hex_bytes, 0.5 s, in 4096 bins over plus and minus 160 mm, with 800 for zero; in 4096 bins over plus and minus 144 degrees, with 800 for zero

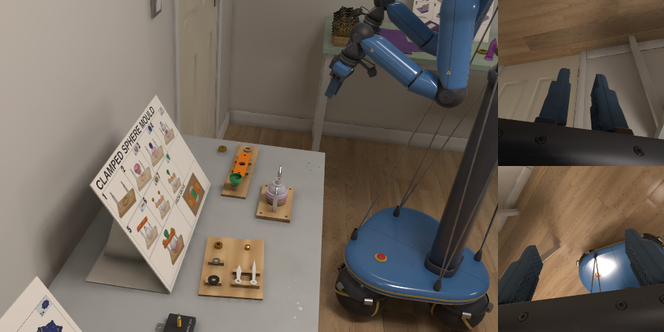R 449 648 1855, -30 95 7, 74 19 65, 94. L 326 689 1573, -25 95 16, -53 0 -85, 26. Base. Camera 1623, 3 54 84, 100 -6 0

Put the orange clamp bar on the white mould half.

8008008008008008000007FB8017FF800800800B80B6D7ED80E
